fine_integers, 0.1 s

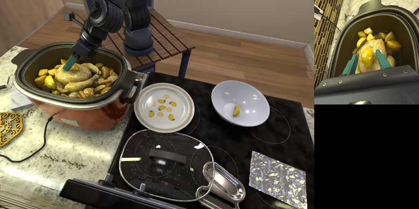R 468 -509 204, -19 -70 -69, -85 47 -24, 54. Camera 1030 -493 629, -48 32 -82, 51 86 4
46826,-50935,20429,11442,-21984,7813,5350

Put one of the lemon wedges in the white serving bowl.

46900,-51130,19963,11453,-21984,7814,5350
